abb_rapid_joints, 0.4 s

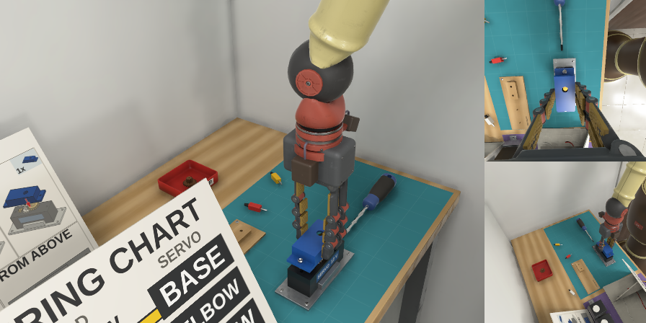R joints -4 13 42 102 -2 23 -80, 487 32 87, -1 -1 -100, -100 8 1, 41. Torso joints 269. Camera 238 565 613, 49 -68 -55, -83 -56 -5
MoveAbsJ [-4.3,13.0,42.3,101.8,-1.5,23.2,-80.0], vmax, fine, tool0;
g_MoveTo 40.8;
Set_torso [268.8];

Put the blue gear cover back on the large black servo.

MoveAbsJ [-4.2,13.9,42.7,101.3,-1.6,22.5,-80.0], vmax, fine, tool0;
g_MoveTo 31.5;
